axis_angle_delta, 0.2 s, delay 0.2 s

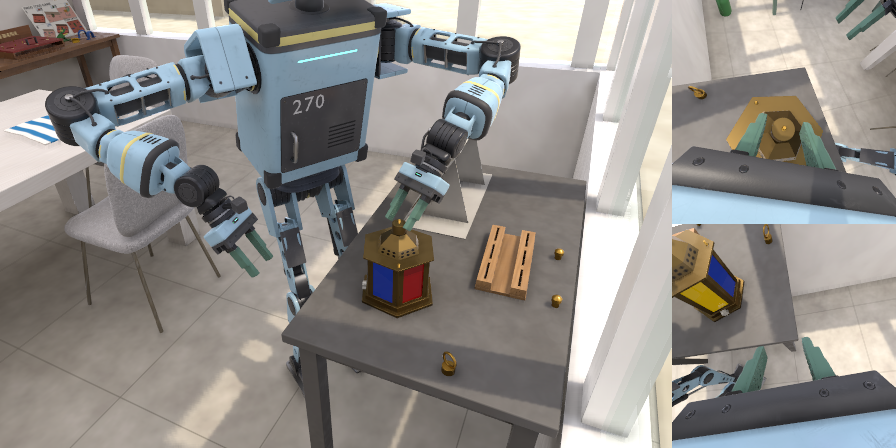R 382 -346 174, 47 35 -81, 59 -81 -1, 50. L 465 -33 212, 8 -66 -75, -99 -11 0, 47. Base. Camera 1179 -611 806, -72 42 -55, 52 85 -4

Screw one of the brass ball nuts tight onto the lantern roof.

right position: 0.0 0.0 0.0
left position: 0.0 4.9 5.5; rotation: 0.38 0.91 0.19 0.1
base: 0.0 0.0 0.0
